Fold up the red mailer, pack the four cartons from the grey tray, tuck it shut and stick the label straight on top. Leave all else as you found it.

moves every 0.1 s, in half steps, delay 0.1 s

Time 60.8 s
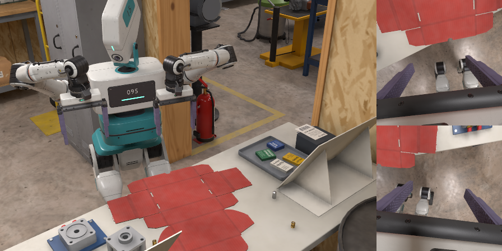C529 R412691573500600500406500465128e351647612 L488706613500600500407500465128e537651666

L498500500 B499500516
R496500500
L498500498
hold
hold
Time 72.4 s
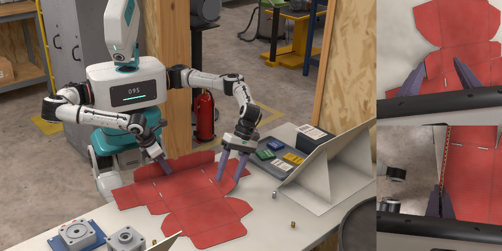C529 R480743597538590519539503408003e381671593 L533737571470591471416461463070e547682665

L488498492510498476500
L492504492510498474500
L494508494512500472500
L498510494512500472500
L500510494510500476496
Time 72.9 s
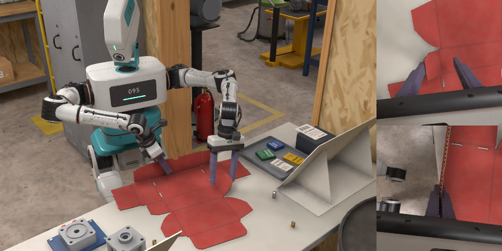C529 R480743597538590519539503408003e381671593 L529736569495598481410487460070e537675657

L502506498506500486500
L504504500
L506504500500500500496
L506502500
L504502498500500500496
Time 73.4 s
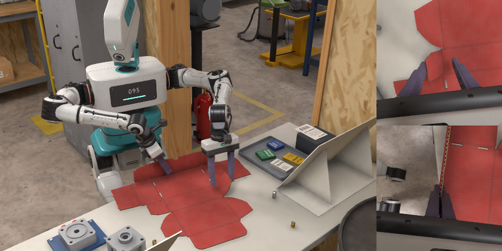C529 R480743597538590519539503408003e381671593 L530737569506599485409500459063e533674654

L502502498
L500502498500500500496
hold
L500504498502500500496
hold
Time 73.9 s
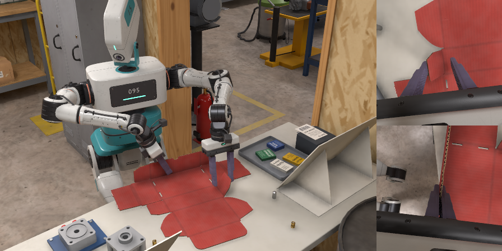C529 R480743597538590519539503408003e381671593 L530737569507599485409500459056e533674654

L500504498500500500496
hold
L502502498500500502496
hold
L502504498500500500496
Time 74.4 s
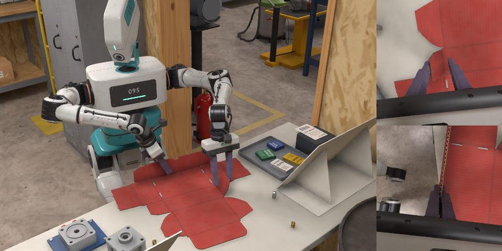C529 R480743597538590519539503408003e381671593 L530737570506599485409500459044e533674654

hold
L500502498500500500496
hold
L500504498500500500496
hold
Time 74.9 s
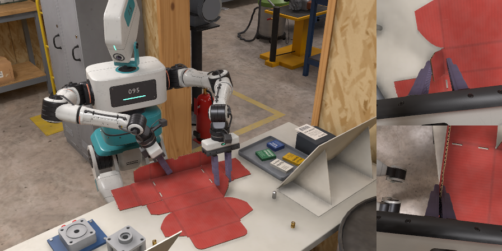C529 R480743597538590519539503408003e381671593 L530737570507599485409500459036e533674654

L500504498502500502496
hold
L502502498500500500496
L502502498
L502502498500500500496
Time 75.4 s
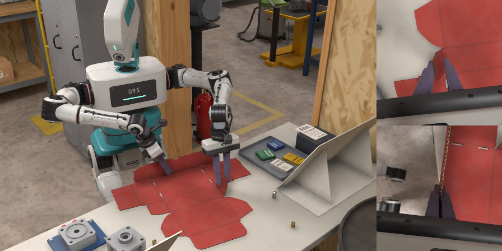C529 R480743597538590519539503408003e381671593 L530737570506599486409500460025e533674654

hold
L500504498500500500496
hold
L502502498500498500496
L502502498
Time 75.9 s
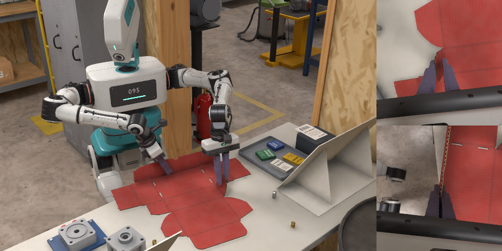C529 R480743597538590519539503408003e381671593 L530737570506599485409500460017e533674654

L502502498500500500496
hold
L502504498500500500497
hold
R496524502 L508504498502500498497
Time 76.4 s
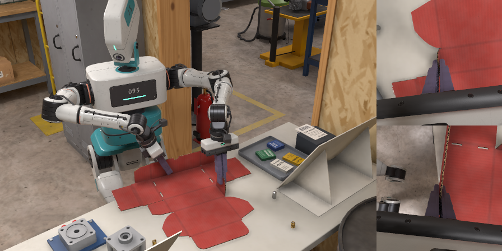C529 R480743597538590519540503409003e381671593 L529737569506599485409499460003e533674654

hold
L508502502
L504494514502498498500
L496486528e516476518
L487486540506502500505
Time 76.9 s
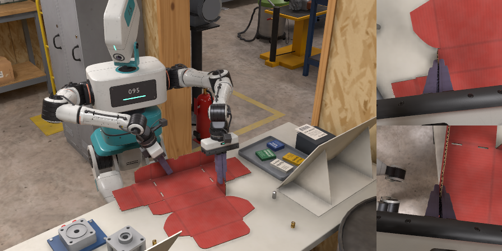C529 R480743597538590520541502409003e381671593 L529736570506599485409499458002e534673655

L479490548
R500522492498506504505 L471498550512506506500
L465506553516510508500
R504520484494508502505 L465518553516510510505
L465526551516508510500
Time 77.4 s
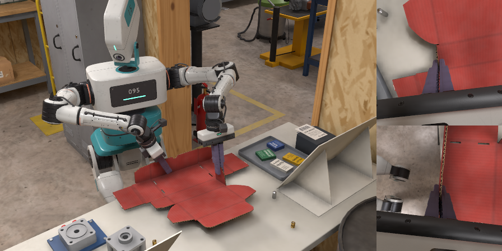C529 R479744599537590523544505410003e381672593 L527732579509598484410501456004e540668662

L469530548
R504522484 L471534544512506506500e512506510
L475534536e506506504
L482540526512504506500e502510498
L486548520514504506500
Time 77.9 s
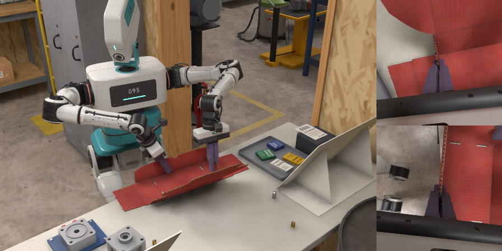C529 R479743599536591522544505410004e381672593 L522736589506599487410500457003e545668667

L488554512
L492558506
L496554508
L498556504508502502500
L500554504
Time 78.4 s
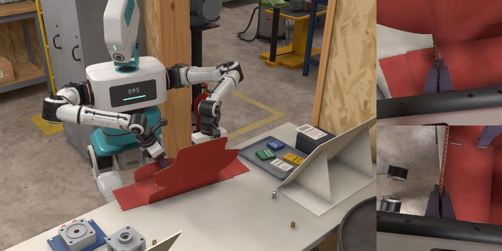C529 R480743598537591521543504410003e381672593 L520743591504599490409499458003e546671667

L500546502
L502536500
hold
hold
R496514492500500502490 L502536500506502502490
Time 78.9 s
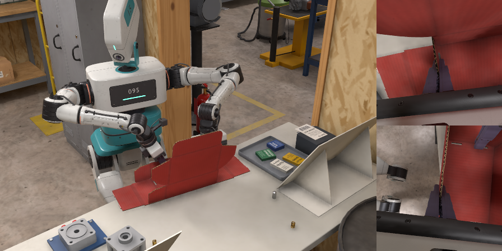C529 R480743598537591520542503409003e381672593 L520745592504600491409500459003e546672667

R492508496500498500527
R492506496500498500500
R492506496502498502500
hold
hold
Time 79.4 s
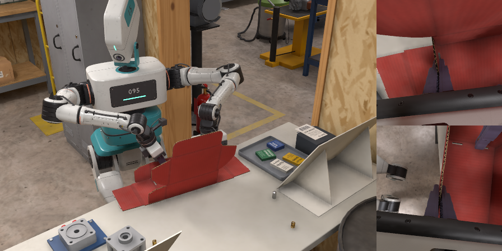C529 R479744598537591521544503410015e381672593 L520745592503600492409499459002e545672667

hold
R498496496500500500510
R486466490500500498500e476484504
R472434486500500494500e456472507
R464422481500500492500e446472511
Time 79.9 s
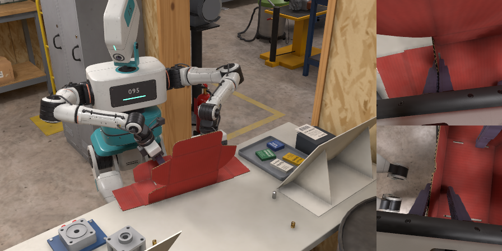C529 R477740597537590521544502410040e378671593 L520746592503600491409499459002e546672667

R462428477500500494515e450480511
R463452459502500494500e458496505
R463476439504500494500
R463498425504500494500
R463508419504500494500
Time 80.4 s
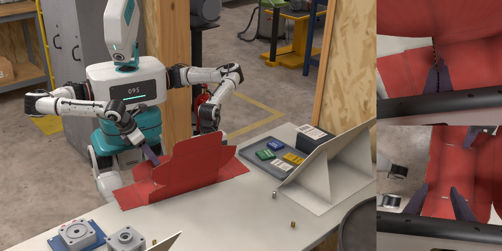C529 R466724588544587521543499410055e364668595 L520746592503600491409499458002e546672667

R461512415504500494500
R463514415504500494500e494522496
R469514416504500496500e506518496
R477516418504500496500e526522488
R497522420506500498500e556524485
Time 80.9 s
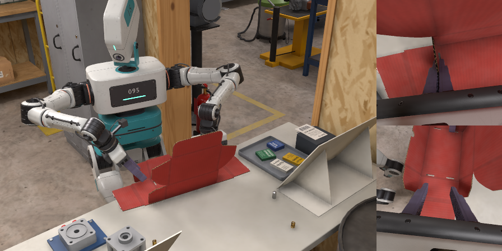C529 R455726566549584524544500410055e362675593 L520746592503600491409499458002e546672667

R515526424508500498485e584524485
R531532446508502500500
R538536471506502500500
R544536497
R546538513
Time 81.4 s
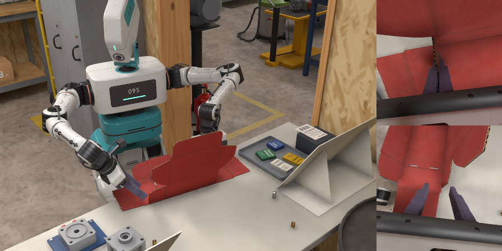C529 R459732550551581530544506410041e382682591 L520746592503600491409499458002e546672667

R546536519
R544534519
R528522508
hold
hold
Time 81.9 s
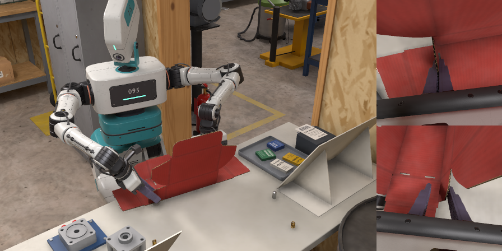C529 R469740555551581530544506410040e386686591 L520746592503600491409499459002e545672667

R502504496500500500480
hold
hold
hold
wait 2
R502504498502500502500
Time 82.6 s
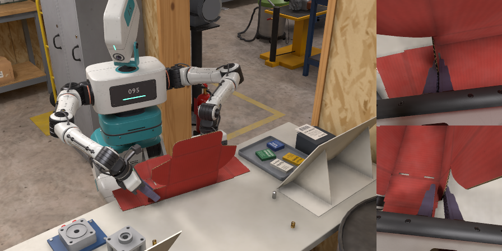C529 R470740555551581530544505410020e385686591 L520746592503600491409499459002e546672667

hold
hold
hold
hold
R502506496
R504508494
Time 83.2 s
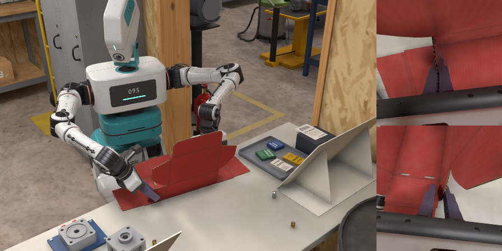C529 R470740555551581530544506410020e386686591 L520746592503600491409499459002e546672667

hold
R502506496
hold
hold
L502504496500500500500
hold
